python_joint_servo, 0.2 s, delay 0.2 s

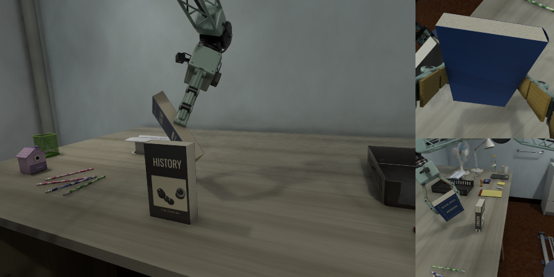R joints -9 76 34 12 105 -114, 919 206 174, -59 12 -80, 70 57 -43, 128. Torso joints 161. Camera 292 -181 292, 88 42 -21, 42 -91 -4
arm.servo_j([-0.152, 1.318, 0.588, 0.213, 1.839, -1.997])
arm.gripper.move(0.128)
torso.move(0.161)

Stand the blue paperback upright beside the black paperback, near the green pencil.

arm.servo_j([-0.223, 1.312, 0.694, 0.239, 1.879, -2.396])
arm.gripper.move(0.115)
